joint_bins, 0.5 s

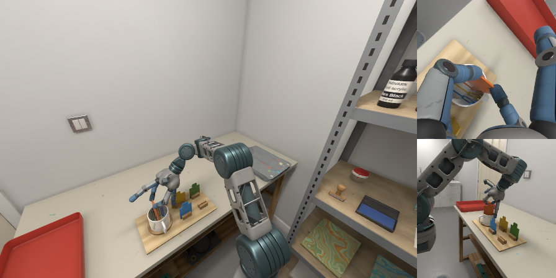R joints 69 -60 33 85 -69 45 50, 528 28 167, 1 67 -74, 100 -1 0, 25, tips 0 -22 156, 98 0 156, 0 21 156, -109 0 150. Torso joints 525. Base. Camera 14 109 725, 71 -52 -48, -59 -81 0

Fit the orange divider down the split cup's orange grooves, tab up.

144 108 147 134 152 115 99 16 128 128 128 128 128 128 128 128 128 128 128 128 127 128 128 128
